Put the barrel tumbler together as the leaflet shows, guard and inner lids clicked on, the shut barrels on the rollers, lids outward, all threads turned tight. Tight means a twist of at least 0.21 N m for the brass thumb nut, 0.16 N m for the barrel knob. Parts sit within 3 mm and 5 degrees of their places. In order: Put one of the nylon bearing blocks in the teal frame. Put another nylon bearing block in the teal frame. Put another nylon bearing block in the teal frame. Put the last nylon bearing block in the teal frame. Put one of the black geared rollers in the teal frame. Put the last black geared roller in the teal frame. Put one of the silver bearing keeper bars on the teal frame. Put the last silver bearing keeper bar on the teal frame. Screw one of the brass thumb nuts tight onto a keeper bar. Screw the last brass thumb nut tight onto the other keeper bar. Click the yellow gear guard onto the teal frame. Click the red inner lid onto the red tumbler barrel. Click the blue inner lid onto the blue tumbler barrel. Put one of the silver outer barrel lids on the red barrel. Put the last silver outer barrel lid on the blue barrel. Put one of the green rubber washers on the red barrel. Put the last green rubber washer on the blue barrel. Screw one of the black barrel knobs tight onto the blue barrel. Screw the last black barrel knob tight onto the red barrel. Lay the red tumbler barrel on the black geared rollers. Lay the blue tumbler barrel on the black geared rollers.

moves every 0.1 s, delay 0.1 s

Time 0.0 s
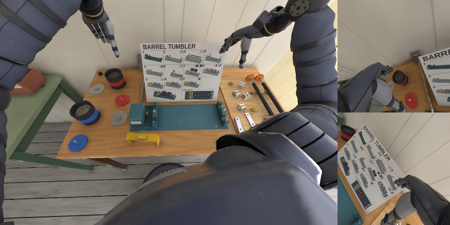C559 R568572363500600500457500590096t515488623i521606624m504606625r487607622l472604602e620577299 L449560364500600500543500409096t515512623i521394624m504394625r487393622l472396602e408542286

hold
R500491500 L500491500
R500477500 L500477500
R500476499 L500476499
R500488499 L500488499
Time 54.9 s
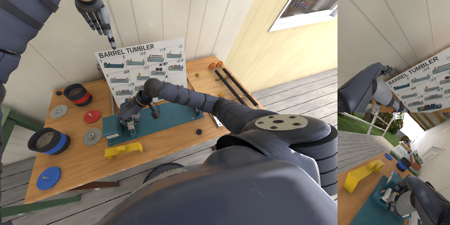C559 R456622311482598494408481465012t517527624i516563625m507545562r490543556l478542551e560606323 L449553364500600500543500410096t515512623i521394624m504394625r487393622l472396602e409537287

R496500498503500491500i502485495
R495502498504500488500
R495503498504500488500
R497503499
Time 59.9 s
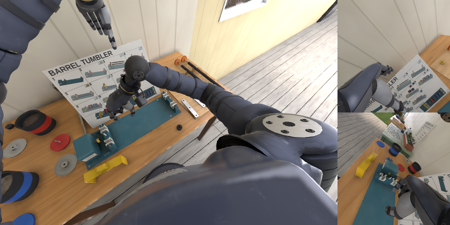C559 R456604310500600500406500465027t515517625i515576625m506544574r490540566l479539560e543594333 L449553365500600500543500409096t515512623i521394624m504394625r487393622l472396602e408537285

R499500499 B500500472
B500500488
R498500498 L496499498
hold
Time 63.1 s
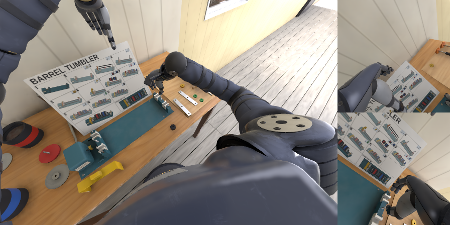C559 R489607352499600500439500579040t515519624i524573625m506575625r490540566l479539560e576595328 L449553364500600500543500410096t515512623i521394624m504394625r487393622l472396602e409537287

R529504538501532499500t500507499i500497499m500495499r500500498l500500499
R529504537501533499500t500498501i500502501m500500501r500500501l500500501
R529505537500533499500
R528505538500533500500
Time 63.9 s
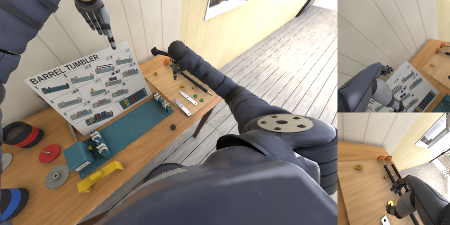C559 R515611386499600500534501594038t515520625i524573626m506574626r490540566l478539560e574594329 L449553364500600500543500410096t515512623i521394624m504394625r487393622l472396602e409537287

R528510537500533499500
R526511535501530499500e482492510
R517510524501520499500
R508506512500510500500
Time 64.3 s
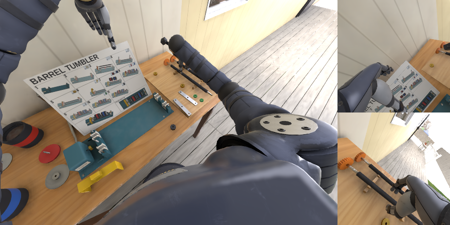C559 R528616401500600500573500569038t515520625i524573626m506574626r490540566l478539560e567592332 L449553364500600500543500410096t515512623i521394624m504394625r487393622l472396602e410537287

R502503504500504500500
hold
hold
hold
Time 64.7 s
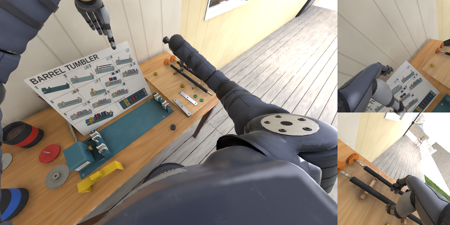C559 R529617403500600500577500564038t515520625i524573626m506574626r490540566l478539560e565592333 L449553364500600500543500410096t515512623i521394624m504394625r487393622l472396602e409537287

hold
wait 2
R500508500
R499516501
R499518501
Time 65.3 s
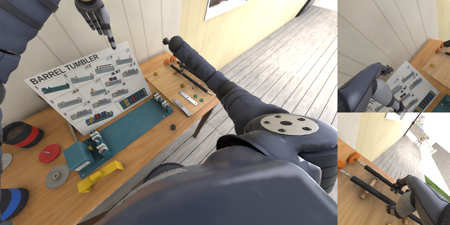C559 R529619403500600500576500565038t515520625i524573626m506574626r490540566l478539560e565592333 L449553364500600500543500410096t515512623i521394624m504394625r487393622l472396602e409537287

R500516501
R500514500
R499512500
R500507500
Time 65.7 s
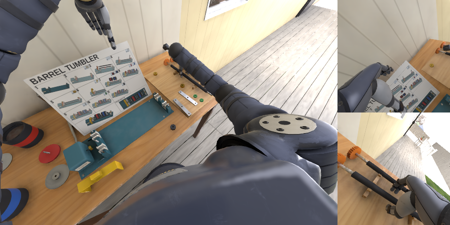C559 R528626404500600500576500565038t515520625i524573626m506574626r490540566l478539560e565595331 L449553364500600500543500410096t515512623i521394624m504394625r487393622l472396602e409537287

R500503500
hold
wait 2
Rt500506500i500493500m500494500
hold
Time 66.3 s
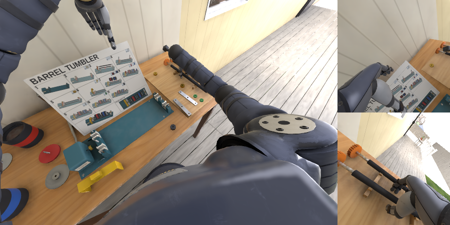C559 R528628404500600500576500565038t515520625i524573626m506574626r490540566l478539560e565595331 L449553364500600500543500410096t515512623i521394624m504394625r487393622l472396602e409537287

Rt500506500i500493500m500494500
Rt500505500i500493500m500494500
Rt500505500i500493500m500494500
Rt499505500i500493500m500494500
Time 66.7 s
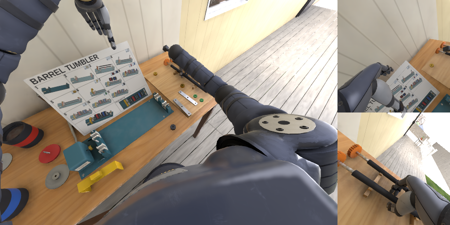C559 R528628404500600500576500565023t516527625i524565626m506566626r490540566l478539560e565595331 L449553364500600500543500410096t515512623i521394624m504394625r487393622l472396602e409537287

Rt499505499i500497499m500494499
Rt500506500m500494500
Rt501506498i499494498m500497498
Rt502516495i498489497m500493496r500500497l501500498
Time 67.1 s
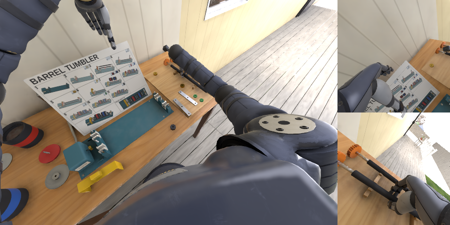C559 R528628404500600500576500565014t515532625i524561626m506561626r490540566l478539560e565595331 L449553364500600500543500410096t515512623i521394624m504394625r487393622l472396602e409537287

Rt503524490i497485495m499489494
Rt503525489i497484494m499488494r500500497l501500497
Rt503525490r500500497l501500497
R500499499m499488494r500500497
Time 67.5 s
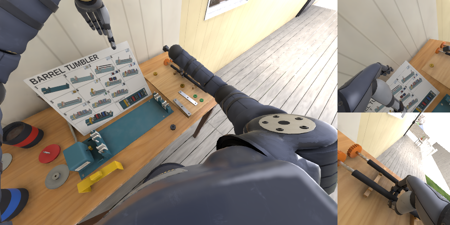C559 R528628404500600500576500565011t515534624i523560626m506560625r490540563l479539557e565596330 L449553364500600500543500410096t515512623i521394624m504394625r487393622l472396602e409537287

Rr500500497l500500498
Rr500500497l500500498
hold
R500493499r500501497l500501498
